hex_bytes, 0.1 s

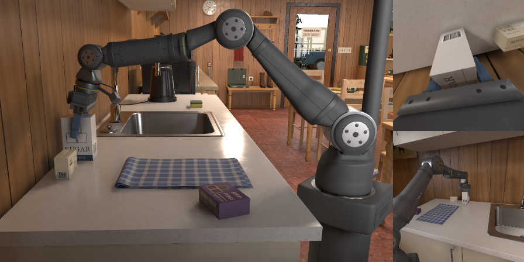R -350 247 1053, -26 97 -1, 5 0 -100, 65. Camera 330, 0 23 97, 100 -1 0

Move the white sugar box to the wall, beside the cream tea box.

8008008008008008003DD
